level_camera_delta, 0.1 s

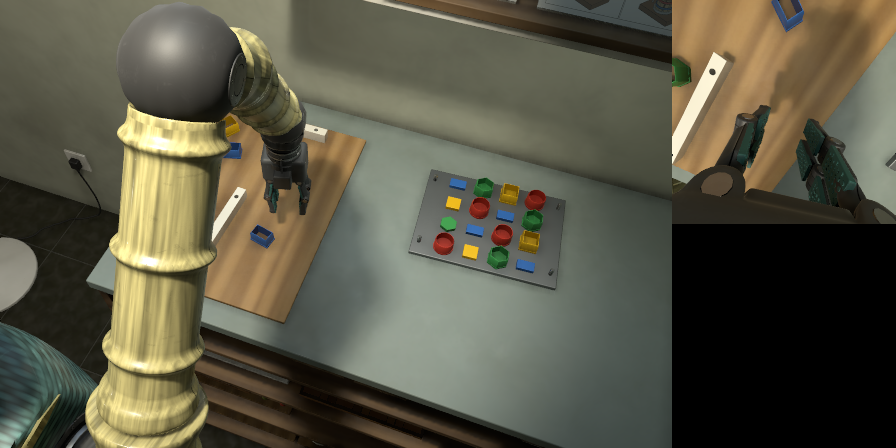R -84 997 752, 1 100 1, 100 -1 -8, 47. Base. Camera 1091, 1 82 57, 100 -1 0

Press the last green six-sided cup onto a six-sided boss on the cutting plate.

R447500510500496501500 B500500500
